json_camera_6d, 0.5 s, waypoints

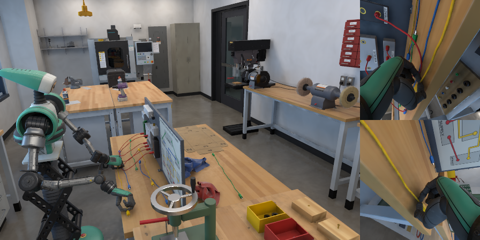R -267 473 1334, 25 94 -22, 94 -19 27, 0, tips 18 39 108, 19 53 109, 6 43 74, -10 40 66, -21 39 59. L -424 332 1784, -3 56 83, -98 15 -14, 0, tips 18 -36 107, 19 -52 108, 7 -43 74, -10 -40 66, -21 -40 59. Base. Camera 854, -4 -95 -31
{"right": {"position": [-0.267, 0.473, 1.334], "rotation": [-0.211, 0.277, 0.937, 0.945, -0.189, 0.269], "gripper": 0.000, "thumb": [0.018, 0.039, 0.108], "index": [0.019, 0.053, 0.109], "middle": [0.006, 0.043, 0.074], "ring": [-0.010, 0.040, 0.066], "little": [-0.021, 0.039, 0.059]}, "left": {"position": [-0.424, 0.332, 1.784], "rotation": [0.206, 0.817, -0.539, -0.978, 0.153, -0.142], "gripper": 0.000, "thumb": [0.018, -0.036, 0.107], "index": [0.019, -0.052, 0.108], "middle": [0.007, -0.043, 0.074], "ring": [-0.010, -0.040, 0.066], "little": [-0.021, -0.040, 0.059]}, "base": [0.000, 0.000, 0.000]}

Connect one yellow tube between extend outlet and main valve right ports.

{"right": {"position": [-0.271, 0.443, 1.327], "rotation": [-0.213, 0.278, 0.937, 0.945, -0.185, 0.269], "gripper": 0.000, "thumb": [0.018, 0.043, 0.105], "index": [0.020, 0.048, 0.106], "middle": [0.006, 0.043, 0.069], "ring": [-0.010, 0.040, 0.061], "little": [-0.020, 0.040, 0.055]}, "left": {"position": [-0.425, 0.304, 1.771], "rotation": [0.202, 0.819, -0.537, -0.979, 0.148, -0.143], "gripper": 0.000, "thumb": [0.018, -0.042, 0.105], "index": [0.020, -0.047, 0.105], "middle": [0.007, -0.044, 0.070], "ring": [-0.010, -0.040, 0.062], "little": [-0.021, -0.040, 0.056]}, "base": [0.000, 0.000, 0.000]}
